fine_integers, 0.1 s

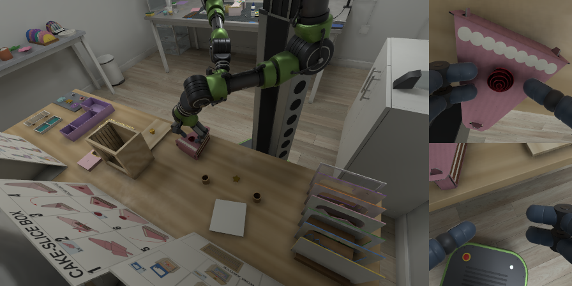R 258 -26 91, 69 12 -71, 27 -96 10, 46, tips 0 -32 130, 12 31 131, -12 31 130. L 395 112 58, 0 0 -100, 64 -77 0, 42, tips 0 30 129, 12 -29 130, -12 -29 130. Base. Camera 496 638 593, -23 -63 -74, -89 45 -10
25753,-2603,9053,-28598,-4529,-11811,4594,0,-3184,12965,1152,3134,13088,-1151,3107,13046,39471,11199,5844,-29545,-10597,-9,4185,0,2995,12909,1151,-2890,13015,-1152,-2909,13043,0,0,0

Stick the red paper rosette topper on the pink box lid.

25747,-2612,9054,-28601,-4532,-11812,4605,0,-3204,13003,1151,3143,13078,-1152,3115,13036,38945,11506,9638,-29544,-10606,-19,4188,0,2991,12898,1151,-2902,13006,-1151,-2865,13042,21,2,-2
